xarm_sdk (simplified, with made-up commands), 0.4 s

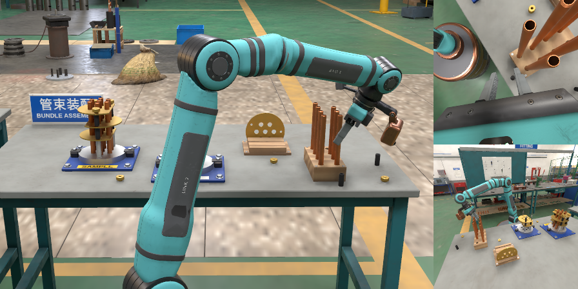R 221 -610 155, 30 36 -88, 77 -64 0, 36. Base. Camera -1176 277 680, 89 -32 -32, -34 -94 0
arm.set_servo_cartesian([220.8, -610.3, 154.8, 179.9, -28.2, 50.5])
arm.set_gripper_position(274)
base.move(0.0, 0.0, 0.0)

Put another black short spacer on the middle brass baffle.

arm.set_servo_cartesian([217.8, -628.9, 81.7, 179.8, -27.9, 50.5])
base.move(0.2, -0.1, 0.0)
